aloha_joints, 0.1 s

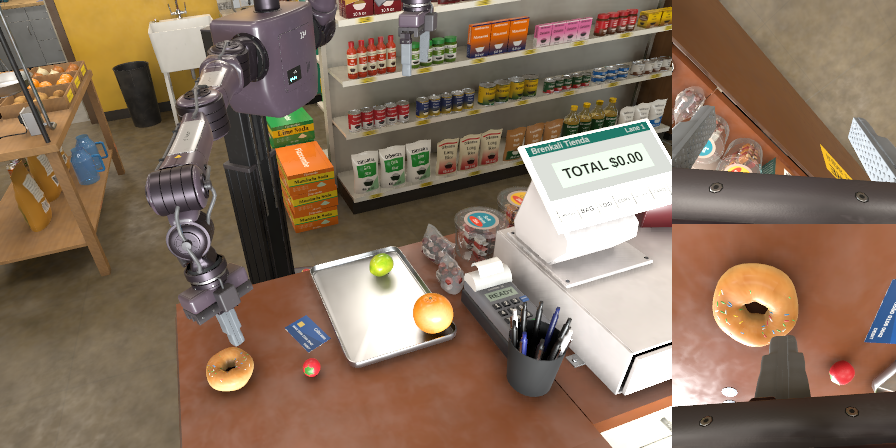R joints 83 66 -82 12 -77 7 52, 429 -757 81, 24 -6 -97, 26 97 1, 0. L joints 154 -14 -144 73 -23 77 -164, 508 -61 371, 0 0 -100, 0 100 0, 110. Torso joints 805. Camera 900 -1173 698, -42 72 -55, 88 46 -8
[2.682, -0.244, -2.510, 1.268, -0.399, 1.345, -2.865, 1.00, 1.456, 1.150, -1.428, 0.218, -1.337, 0.115, 0.903, 0.00, 0.805]

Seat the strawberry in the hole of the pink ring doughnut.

[2.684, -0.243, -2.509, 1.268, -0.400, 1.346, -2.865, 1.00, 1.426, 1.209, -1.387, 0.357, -1.327, 0.085, 0.986, 0.36, 0.804]
